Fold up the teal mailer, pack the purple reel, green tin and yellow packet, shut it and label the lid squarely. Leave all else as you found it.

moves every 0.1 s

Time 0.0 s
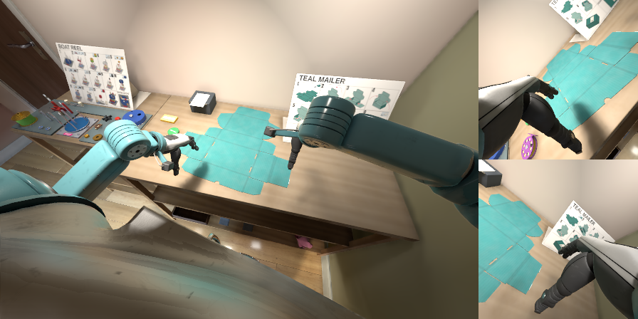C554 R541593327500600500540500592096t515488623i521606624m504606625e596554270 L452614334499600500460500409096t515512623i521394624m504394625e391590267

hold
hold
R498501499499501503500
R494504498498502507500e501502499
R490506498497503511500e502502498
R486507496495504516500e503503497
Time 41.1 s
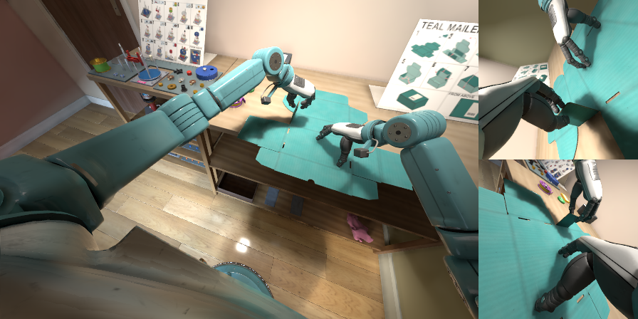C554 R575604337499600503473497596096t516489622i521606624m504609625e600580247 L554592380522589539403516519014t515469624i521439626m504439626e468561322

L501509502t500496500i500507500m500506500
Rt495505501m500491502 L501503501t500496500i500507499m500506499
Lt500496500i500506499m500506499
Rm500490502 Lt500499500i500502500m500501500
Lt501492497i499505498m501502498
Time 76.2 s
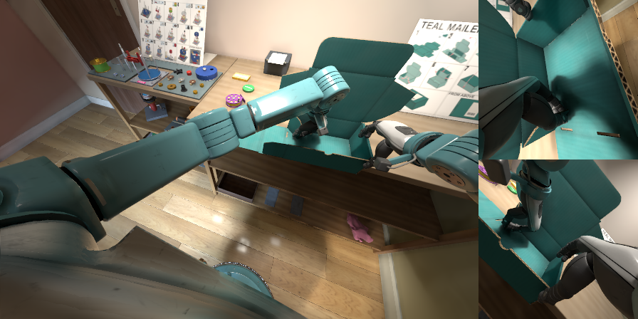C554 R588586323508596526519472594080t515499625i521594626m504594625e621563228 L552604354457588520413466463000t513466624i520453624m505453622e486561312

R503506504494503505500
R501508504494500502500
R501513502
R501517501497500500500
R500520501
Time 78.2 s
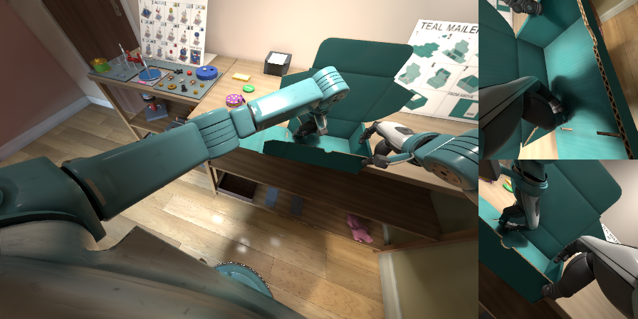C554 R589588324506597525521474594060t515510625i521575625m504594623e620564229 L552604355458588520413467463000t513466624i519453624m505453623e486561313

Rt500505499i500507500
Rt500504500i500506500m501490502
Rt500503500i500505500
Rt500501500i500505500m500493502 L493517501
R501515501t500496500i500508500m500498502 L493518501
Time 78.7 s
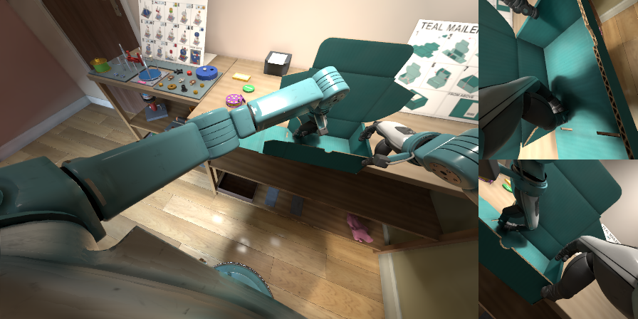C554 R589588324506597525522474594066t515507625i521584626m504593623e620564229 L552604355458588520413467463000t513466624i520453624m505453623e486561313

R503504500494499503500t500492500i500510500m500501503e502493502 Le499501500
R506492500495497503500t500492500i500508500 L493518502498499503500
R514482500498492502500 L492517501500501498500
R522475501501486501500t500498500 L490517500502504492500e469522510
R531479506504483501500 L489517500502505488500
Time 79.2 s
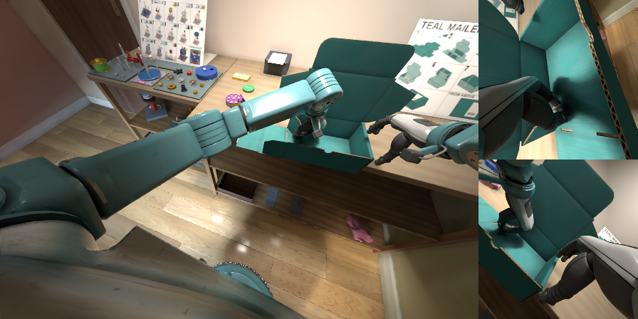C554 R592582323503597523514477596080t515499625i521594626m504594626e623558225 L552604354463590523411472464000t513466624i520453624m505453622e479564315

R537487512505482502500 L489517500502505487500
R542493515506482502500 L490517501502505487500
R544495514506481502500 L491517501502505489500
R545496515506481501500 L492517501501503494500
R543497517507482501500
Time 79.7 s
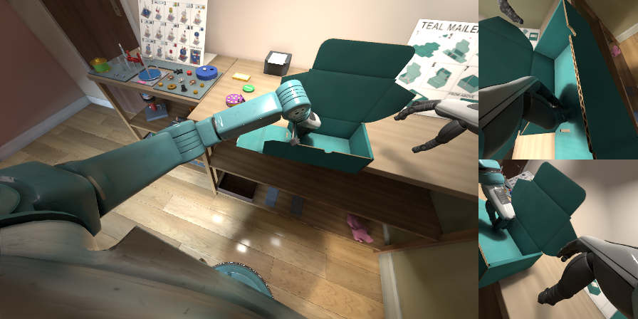C554 R615575330489594532480466592080t515499625i521594626m504594626e625555223 L551603354491594532404500473000t513464624i519452624m505452623e464574317

R535499521507483501500
R527501525506484501500
R514502527505485500500
R501502526505486500500
R492503517504492499500 L496518503498500502500
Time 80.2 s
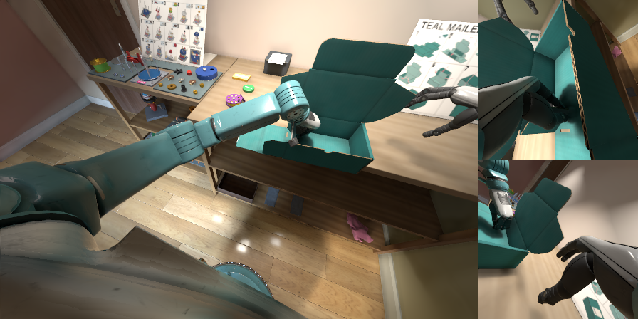C554 R625574342477590538456456578080t515499625i521594626m504594626e616552246 L551603354491594532404500473000t513464624i519452624m505451623e464574317

R488503501502501499500
R487503489500507500500
R484503483500511500500
R480503480500515500500
R472503479500517500500e517499451
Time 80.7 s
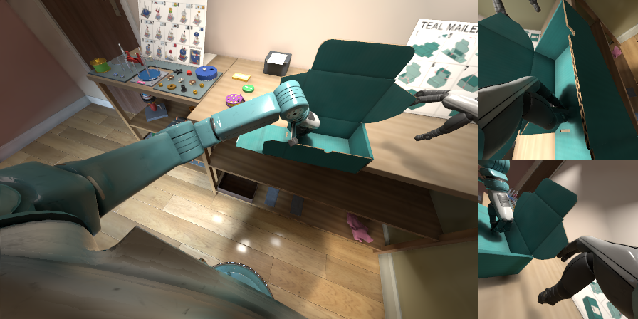C554 R618574336483589543467454582080t515499625i519593626m504594626e621559230 L550604354491594532404501473000t513464624i519452624m505452623e463574317

R466504482499516500500
R461504487499513500500i503502500
R461503494499510500500
R464502502
R468502511500498500500
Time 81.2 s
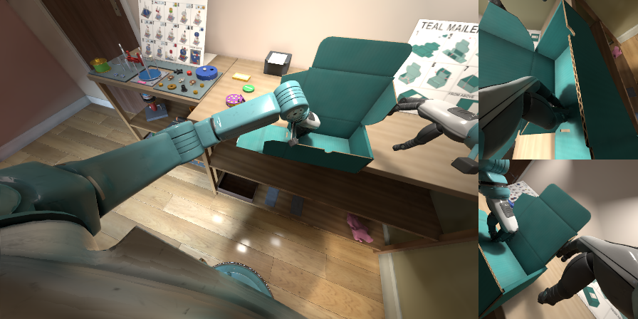C554 R599574330492589545485454588080t515499625i521594626m504594626e625557219 L551604354492594532404501473000t513464624i519452624m505452623e464574317

R475502514500494500500i501501499
R487501510
hold
Ri501503500
Ri501503500
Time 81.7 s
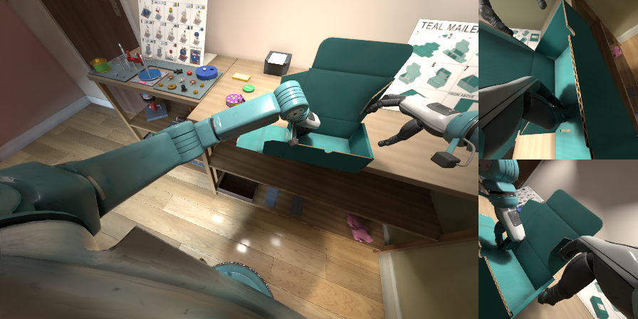C554 R593574333490589545481454587080t515499625i522593625m504594626e623559224 L551604354492594532404501473000t513464624i519452624m505452623e464574317

R507502500i501503500
R524502494500502500500
R540502489498502500500
R547502488496496499500i499502500
R541502486494491499500i499500500
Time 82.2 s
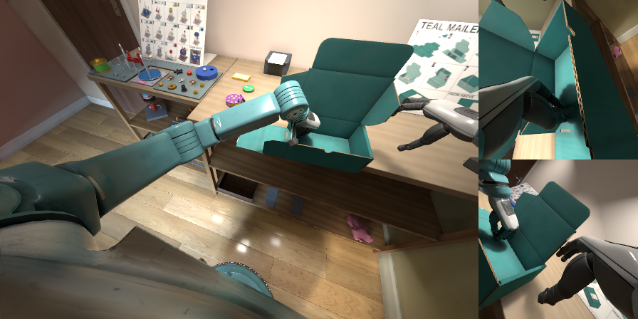C554 R606574329490590542480456588081t515499625i522596625m504594626e625556218 L551604354492594532404501473000t513464624i519452624m505452623e464574317

R526502480492488499500i499499500
R505503477490487498500i499498500
R481504481489489497500
R463504490489491497500
R455504501491492496500
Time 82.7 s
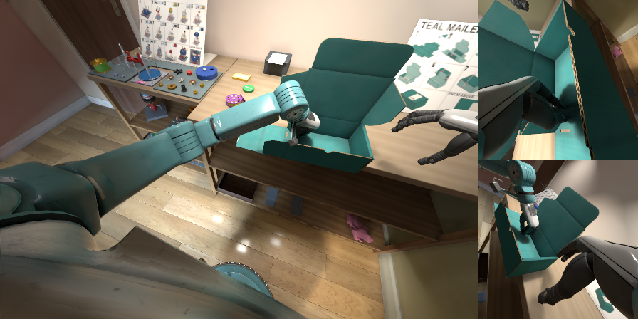C554 R605575318487596524461472588080t515499625i521594625m504594626e626553217 L551604354492594532404501473000t513464624i519452624m505452623e464574317

R454504513492493496500e494498532
R455505524492494496500e490497542
R460508531493495496500
R466515535494495496500
R474524535494495496500
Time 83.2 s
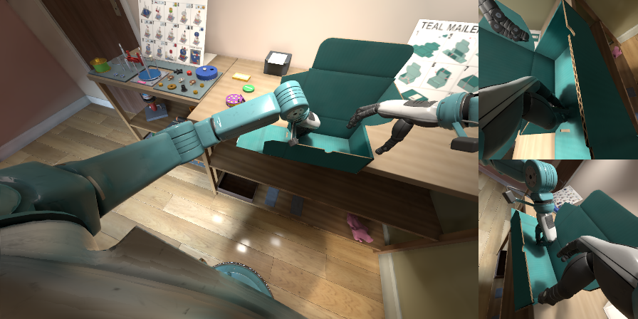C554 R583579329492599510450487586080t515499625i521594625m504594626e620552239 L551604354492594532404501473000t513464624i519452624m505452623e464574317

R484534532494496495500
R494541526495496495500
R502544518496496496500
R508541512497497498500
R512532506498499499500
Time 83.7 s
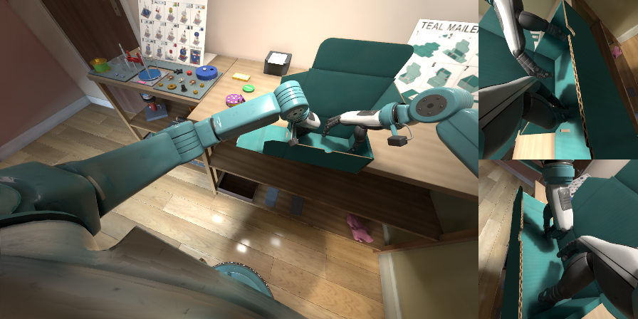C554 R579597339499600501443498582080t515499625i521594625m504594626e610558252 L551603354492594532404501473000t513464624i519452624m505452623e464574317

R513524501
R512520499
R510516499
R508516499m499500500
hold
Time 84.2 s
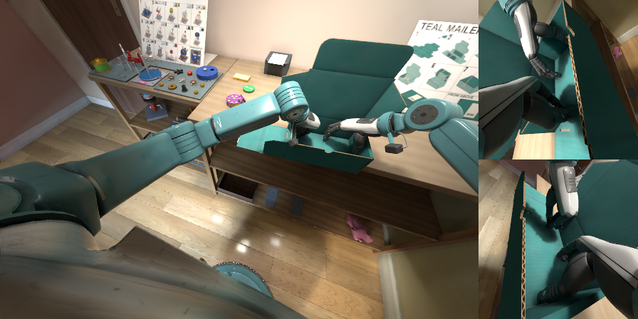C554 R584604340499600501443499582080t517500625i521594625m505595625e610560252 L551604354492594532404501473000t513463624i519451625m505451623e464574318

Rt497499499m499499500
Rt496499499m499498500
Rt495499499 L496516503t503483494i500509496m500503499
L496513503t500497499i500502499m500501500
Rt494499500m499498501 L496509503t500501500i500499500m500499500
L496504503498500501500t500502500i500499500m500499500
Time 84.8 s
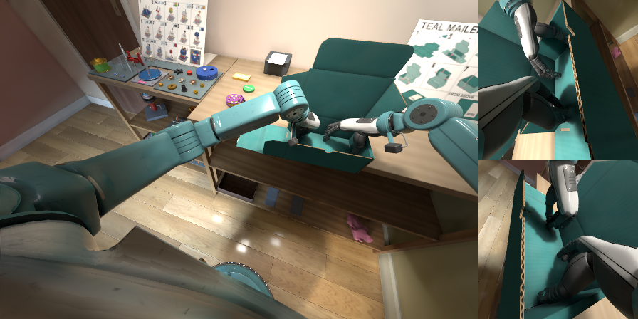C554 R584604340500600501443499582081t518499624i521594625m505595624e609560252 L550603354491594532404500473000t513465624i519450625m505450624e464574318

Rt493500500 L495498503498501499500t500502500i500499500m500498500
L493490502497503495500t500502500i500498500m500498500
Rt492500499 L492484501497504491500t501507500i500489500m500491500
L491483500497505489500t502511500i501488500m500488500
Rt491500499m498498501 L490482500496504489500t502515500i501484500m500484501
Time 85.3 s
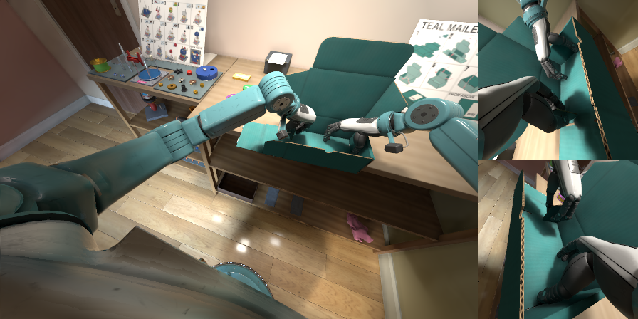C554 R584604340500600501443499582081t517499624i521594625m505595625e610560251 L547597353504596528403511478016t514472624i519441625m505442624e456575319

Rm498498502 L491480501495501490500t501517500i501481500m500483501
L491477502494497492500t500516500i501479500m500481501
Rt491501500 L491473503492492494500t500509500m500484501
L493475503492490497500i501492500
Rt491501499 L497487502495494499500
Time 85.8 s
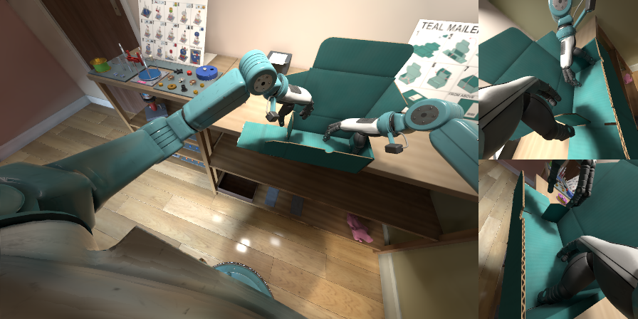C554 R584604340499600501443498582080t516499624i521594625m504594625e610560251 L542584353516597518407521469059t515491624i521417625m505417625e450574320

Rt490501499m499498501 L500498501498498500500
hold
L502502502
L498500495499499499500
L488494478496495497500
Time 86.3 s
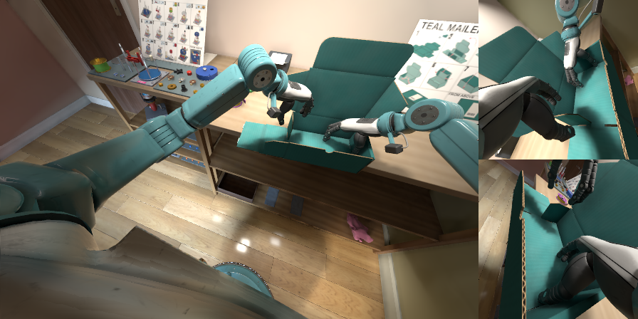C554 R584604340499600501443498582081t515499624i521594625m504594625e610560251 L541582352516597517408521466060t515491624i521416625m505415625e450574320

L478491463493491496500e478511495
L474493457491490495500
L473498456490490495500
L472505457490490495500
Rt491502500 L472513460491489495500
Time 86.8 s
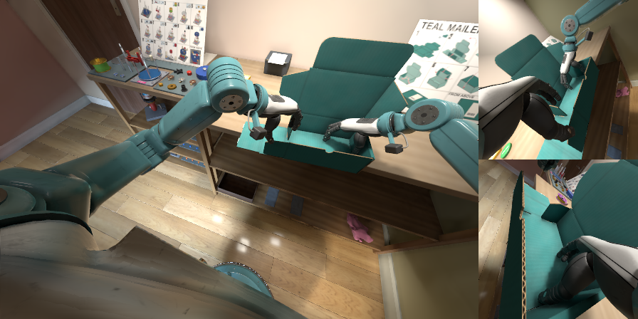C554 R584604340499600501443498582081t515499624i521594625m504594625e610560251 L527580329524597506418524448060t515491624i521416625m505415625e438582315

Rm500499501 L472524467491488495500
L476531480492488495500
L484535499493487496500
L494531516494489497500
Rt495499499 L504519529495493501500
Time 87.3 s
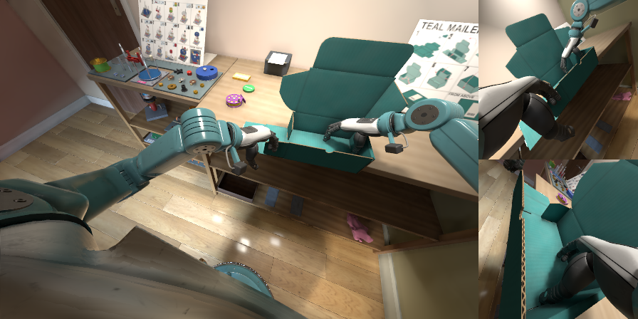C554 R584604340499600501443499582080t513499625i521594625m504594625e610560251 L517594322532595500434523429060t515491624i521416625m505415625e424593301

Rt500503500i500497500m500498500 L513507534496497504500m499500500
Rt501507501i500494501m500497500 L522500533495499506500
Rt501507501i500496501 L529498527495500508500
Rt501505500i500499500m499498500 L535497518495500509500
L538497507496499510500
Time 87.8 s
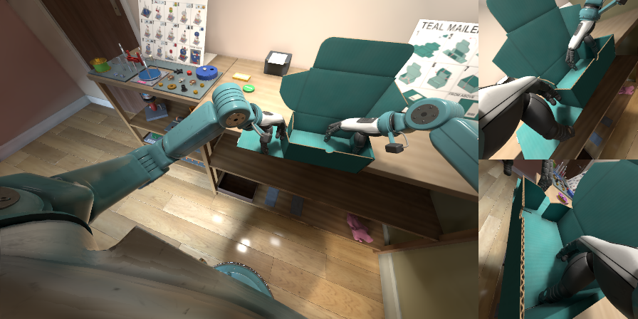C554 R584604340500600501443499582078t515500625i521591626m505595625e610560251 L528595336521597492434509425059t515491624i521417625m504416625e440588311

L539498494498497511500
Rt500504500 L537498484499496511500i500498501e547483507
Rt500503500i500501500 L531498474499495511500e539479508
Rt500502500m500499500 L522498474500496509500e529479507
Ri500502500m500500501 L512500485500498505500e515488504
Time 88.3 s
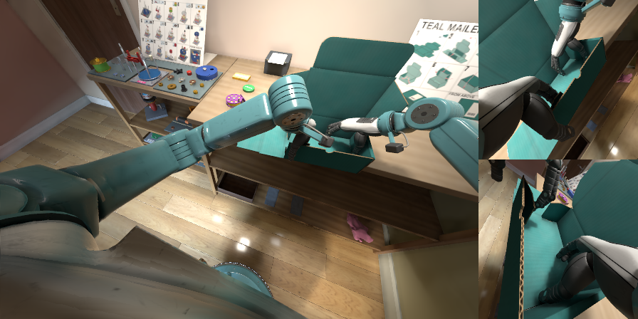C554 R584604340500600501443499582077t515501624i521591625m504594625e609560251 L543593327503599490439494421061t515491624i521414626m504416625e463578315

hold
Rt499500500 Li500501500
hold
L496502507500501498500i500502499e488500503
Rt499500500i500501500 L484503522501504492500e466503507
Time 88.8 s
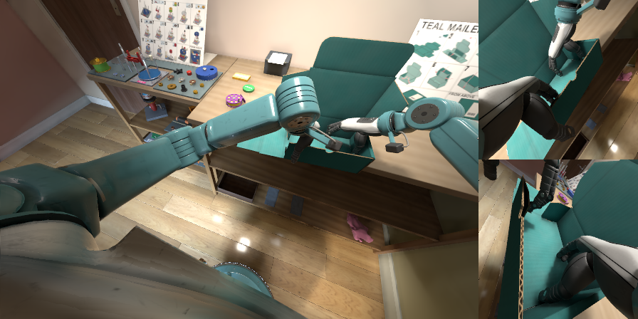C554 R584604340500600501443499582078t516501624i521593625m505594625e609560252 L544593327503599490439494421060t515491624i521415626m504416625e462577316

L472504532501505488500e447509505
L463506528501504486500
Rt499499500 L463507514502501486500
L469508497503496487500
L478509485504491487500
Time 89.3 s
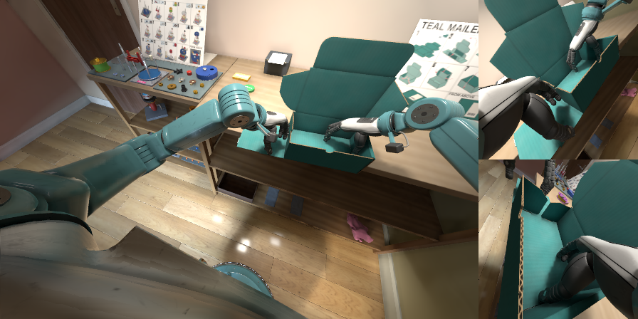C554 R584604340500600501443499582078t516500625i521594625m505594625e610560251 L527595336526596494437513423060t515491624i521416625m504416625e434584313

L487510477504489487500
L493512473504488487500
L496514472504488488500
L497516474504488487500
L497519478504488487500
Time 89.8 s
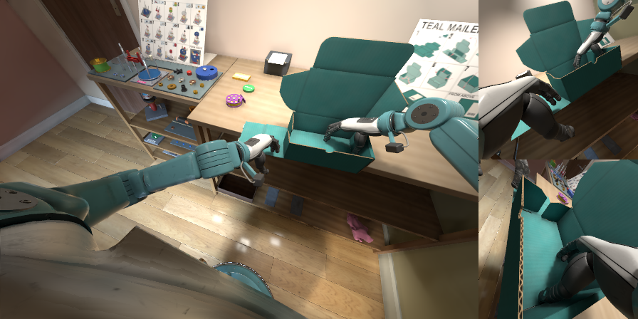C554 R584604340500600501443499582078t516501625i521594625m505594625e609560251 L523600324546588508458530415060t515491624i521416625m504416625e423598295

L497523483504488487500e486520454
L496527490504488487500e486515454
L496530497504488487500e489513454
L496531504504488487500e494511456
L497530510504488488500e501509462
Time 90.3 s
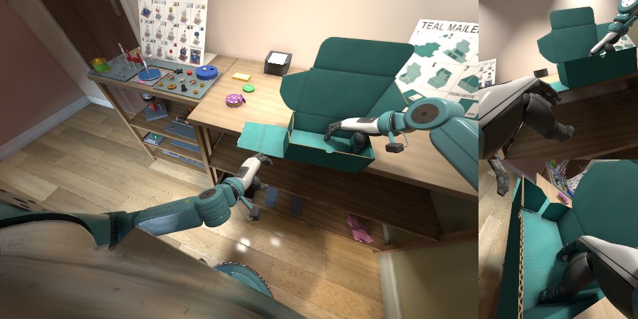C554 R584604340500600501443499582078t516501625i521594625m505594625e609560251 L521614318564572528489544411060t515491624i521416625m504416625e417606270

L498526515503490490500
L500519520503493492500
L502511524502496495500
L504506523
L503502515
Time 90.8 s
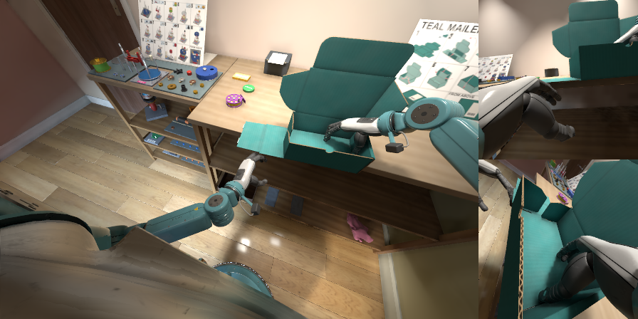C554 R584604340500600501443499582078t516501625i521594625m505594625e609560251 L521622328569562538504549413060t515491624i521416625m504416625e421609264

hold
hold
hold
L500489502499498501500
L500477503499497501500
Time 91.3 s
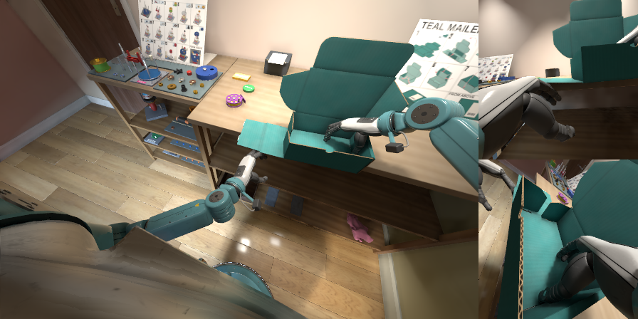C554 R584604340500600501443499582078t516501625i521594625m505594625e609560251 L521619330568562538506548412060t515491624i521417625m504416625e421609266

L502471502500496500500e507501507
L503471501500494500500i500499501e512502504
L507471500500493500500e520505501
L512472499500494500500i501498500e527506499
L517476498500494501500e533506499
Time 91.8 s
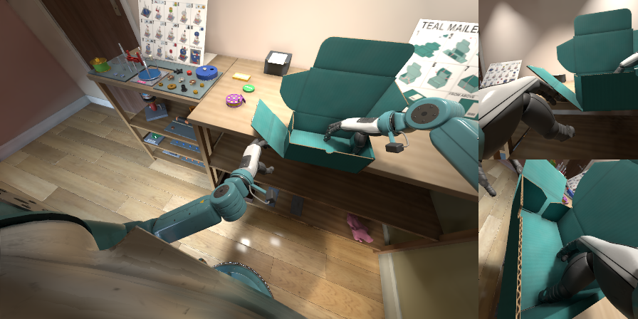C554 R584604340500600501443499582078t516501625i521594625m505594625e609560251 L524604330564562545515548414060t515491624i521417626m504416625e429610267

L520479497501495501500e531503505
L519486498502501500500e515499512
L515493500503508499500e499497515
L511496502504511499500i501498500e491496515
L510494502504509499500e494497513
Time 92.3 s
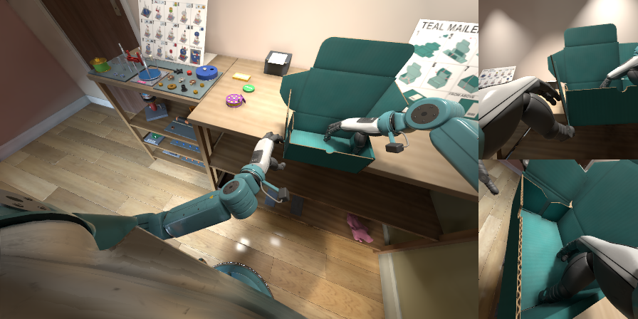C554 R584604340500600501443499582078t516501625i521594625m505594625e610560251 L532598329568559544509552415060t515491624i521415625m504416625e436610272

L510488503504499501500e512500506
L510482502503490503500e530501502
L510479502504485503500e540500498
L509479504506484503500e540499496
L509481505509485504500i500501500e535498497
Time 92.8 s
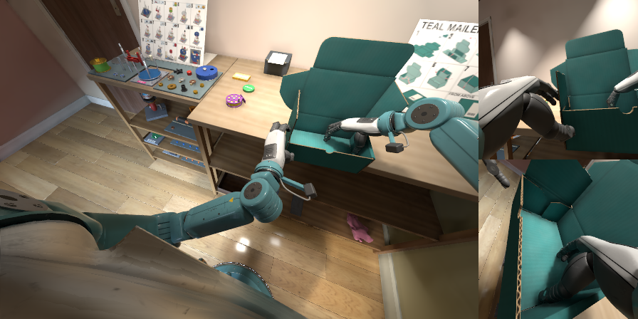C554 R584604340500600501443499582078t516501625i521594625m505594625e609560251 L536587331555557561523560423061t515491624i522414625m504416625e449610273

L508484505511488505500e526496501
L506491503508493503500
hold
hold
L501501502i500501501
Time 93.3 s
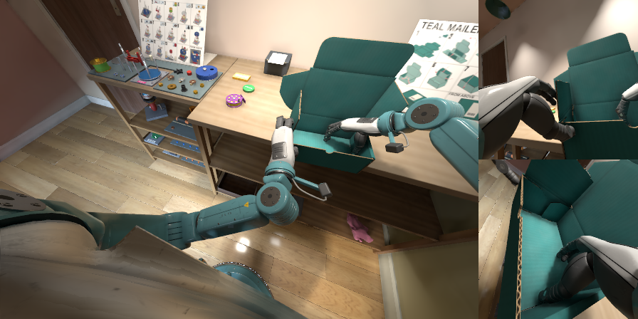C554 R584604340500600501443499582078t516501625i521594625m505594625e609560251 L537584332547553571528568432060t515491624i521415625m504416625e457609273

L501501502500501500500
L503501504499507501500i500501500
L505501506499515502500
L505501505502518504500
L505500503504518504500
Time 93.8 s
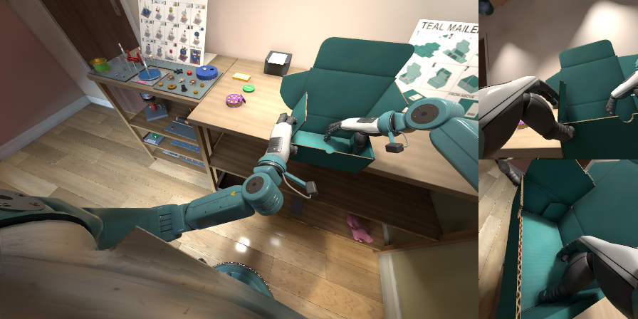C554 R584604340500600501443499582078t516501625i521594625m505594625e610560251 L538583333558554561511569429060t515491624i521416625m504416625e450609278

L506500502504517505500
L506500503502517507500e477489528
L507501503499516509500e482485532
L507502503496515511500t501499500
L508503504494515512500i501501500
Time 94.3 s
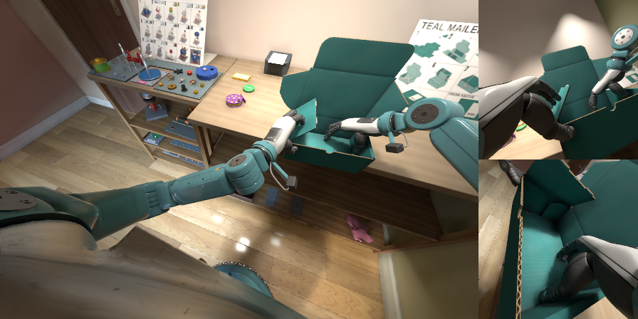C554 R584604340500600501443499582078t516501625i521594625m505594625e610560251 L541584333565563543480568429060t515491624i521416625m504416625e439603292

L508503504493514512500
L507503504492513513500
L507504504492511515500
L507505504493510516500
L507506503492510516500i501500500
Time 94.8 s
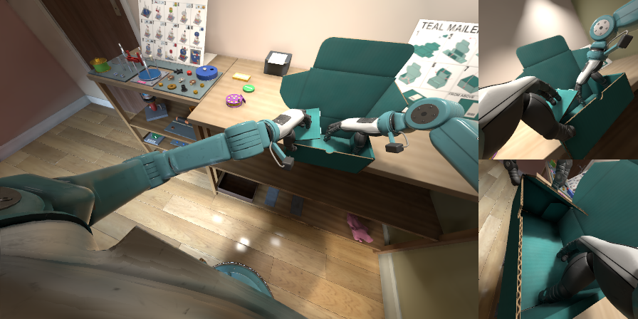C554 R584604340500600501443499582078t516501625i521594625m505594625e609560252 L543585334555580523453552429060t516491624i521416625m504416625e439591308

L507507502492509516500t499499500
L507508502493508517500i500499500m501500500
L507509502494508517500
L506509502495508517500
L507509500496509517500
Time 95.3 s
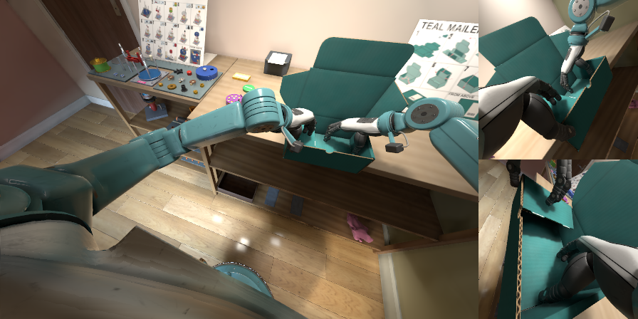C554 R584604340500600501443499582078t516501625i521594625m505594625e609560252 L545589334528596505429524434060t516491624i522416625m504415625e446580317

L507510499497509516500
L506513500499506514500
L504518501500502513500e515490504
L503520502502496512500
L501519503504490510500m500501501
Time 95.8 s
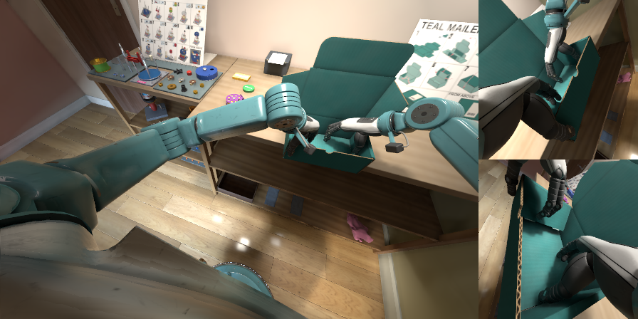C554 R584604340500600501443499582078t516501625i521594625m505594625e609560252 L546596334506600504422507437060t515491624i522416625m505415625e455573320

L500516503505486508500
L499514503505484507500
L498511504504483507500m499501500
L497507504503482507500
L497505505502482507500m499501500
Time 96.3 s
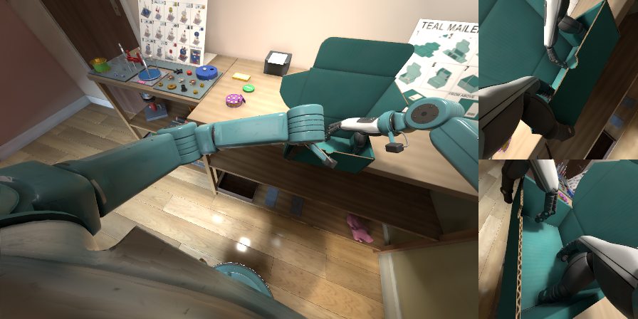C554 R584604340500600501443499582078t516501625i521594625m505594625e609560252 L544601335489599511445503417060t515490624i522416625m505415626e465574317

L496505505502482507500
L494504506501481507500
L492504507501480506500
L490503508500481505500m495503500
L490502507500482503500m495503500
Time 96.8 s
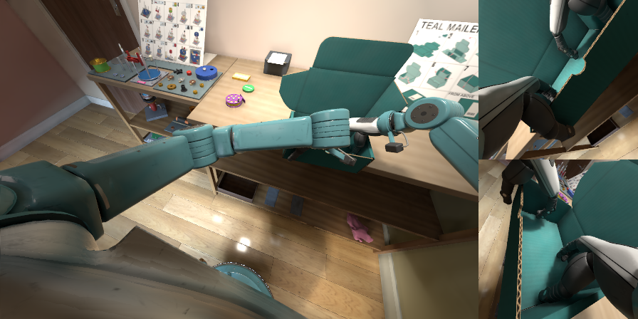C554 R584604340500600501443499582078t516501625i521594625m505594625e609560252 L542602336478597508472502404060t515490624i522416625m507415625e474572314

L492499506499485501500m494504500
L493497505500489501500
Lt500501500
Lm493504499
hold
hold
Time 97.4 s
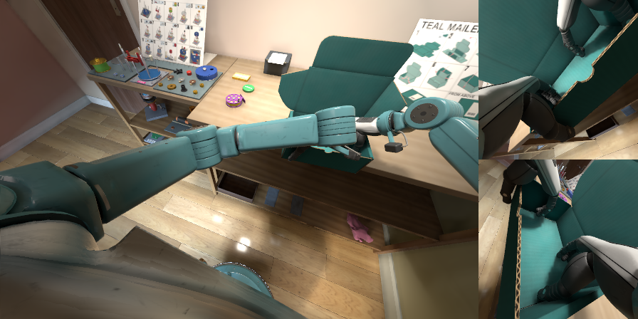C554 R583603341500600501443499582078t518502625i521594625m505596625e609560252 L541601336478597506481501402061t515491624i522416625m507415626e477572313

L496493503501503500500t500506500i500495500m492497499e493494507
L497485502503511498500t500511500i500490500m491491499e486489514
L498481502504515497500m490490499e482485517
L499481502504514497500t500505500m492490499e482483517
R506516496t497499499 L500481502505512495500m493492499e482483515
